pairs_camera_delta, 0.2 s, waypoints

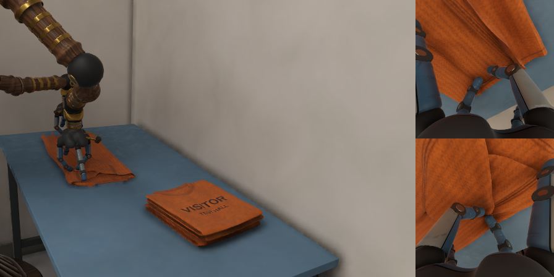R -567 124 1729, -9 94 32, -84 10 -53, 9, tips 0 -13 175, 140 0 163, 0 15 176, -143 0 160. L -730 -18 2137, -7 95 29, -84 10 -53, 22, tips 0 21 179, 146 0 157, 0 -21 179, -144 0 159. Base. Camera 1489, 7 -95 -30

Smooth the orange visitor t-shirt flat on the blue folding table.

R: position x=+0 y=+4 z=+1 rotation rx=-0.1 ry=+0.0 rz=+0.1 grip=+9 thumb thumb_x=+0 thumb_y=-5 thumb_z=+3 index index_x=+4 index_y=+0 index_z=-3 middle middle_x=+0 middle_y=+3 middle_z=+2 ring ring_x=+0 ring_y=+0 ring_z=+0 | L: position x=-7 y=-3 z=+10 rotation rx=+0.2 ry=-0.1 rz=+0.1 grip=+1 thumb thumb_x=+0 thumb_y=+0 thumb_z=+0 index index_x=+0 index_y=+0 index_z=+0 middle middle_x=+0 middle_y=+0 middle_z=+0 ring ring_x=-2 ring_y=+0 ring_z=-2 | base forward=+0 left=+0 turn_left=+0.0
